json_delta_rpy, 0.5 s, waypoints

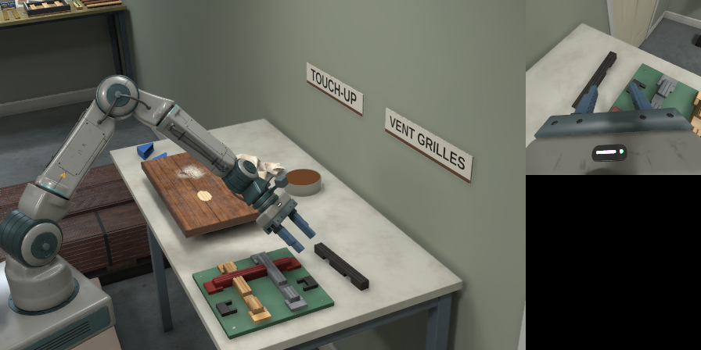R 587 -362 101, 26 -70 -66, -94 -34 -2, 58. Base. Camera -403 -1343 993, 59 67 -45, 73 -68 -5

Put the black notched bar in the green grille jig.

{"arm": {"position": {"x": 75.6, "y": -48.0, "z": -0.2}, "rotation": {"roll": 10.4, "pitch": 4.2, "yaw": -32.9}}, "base": {"forward": 0.2, "left": 0.0, "turn_left": 0.0}}
